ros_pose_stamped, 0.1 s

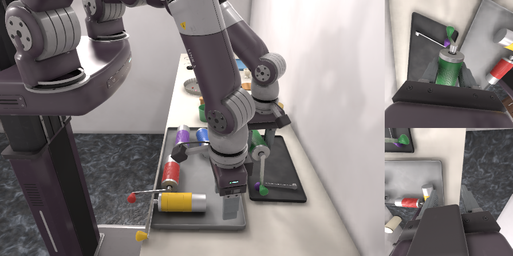R 421 -321 144, 3 11 -99, 18 -98 -10, 58. L 519 -111 133, -1 1 -100, -99 -16 1, 47. Base. Camera 372 -751 576, -4 86 -51, 100 4 -1
right_pose: {position: {x: 0.4213, y: -0.3211, z: 0.1443}, orientation: {x: -0.994, y: -0.091, z: -0.019, w: 0.053}}
right_gripper: {position: 0.0582}
left_pose: {position: {x: 0.5194, y: -0.1114, z: 0.1328}, orientation: {x: -0.763, y: 0.646, z: 0.009, w: 0.001}}
left_gripper: {position: 0.0473}
base: {forward: 0.0000, left: 0.0000, turn_left: 0.000}

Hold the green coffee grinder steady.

right_pose: {position: {x: 0.4122, y: -0.3564, z: 0.1302}, orientation: {x: -0.999, y: 0.026, z: -0.006, w: 0.019}}
left_pose: {position: {x: 0.5146, y: -0.1126, z: 0.1206}, orientation: {x: -0.763, y: 0.647, z: 0.008, w: 0.001}}
left_gripper: {position: 0.0373}
base: {forward: 0.0000, left: 0.0002, turn_left: 0.000}
